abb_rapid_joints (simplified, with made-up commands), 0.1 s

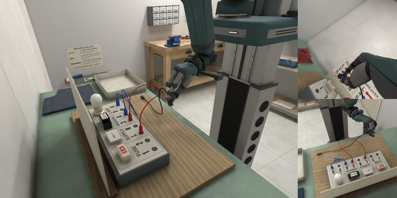R joints -23 65 141 -106 -6, 449 177 210, 66 21 -72, 63 35 69, 1, tips 16 35 124, 16 56 125, 6 45 63. Torso joints 824. Camera 697 591 461, -34 -81 -47, -91 41 -5
MoveAbsJ [-22.8,64.5,141.1,-106.4,-5.5], v10, fine, tool0;
g_MoveTo 0.6;
Set_thumb [16.2,34.9,123.9];
Set_index [16.0,56.4,125.3];
Set_middle [6.3,44.7,63.0];
Set_torso [823.6];

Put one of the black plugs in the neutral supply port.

MoveAbsJ [-19.5,61.4,140.9,-101.7,-17.4], v200, fine, tool0;
g_MoveTo 0.0;
Set_thumb [17.2,49.8,119.1];
Set_index [18.6,41.8,119.5];
Set_middle [6.3,44.7,62.9];
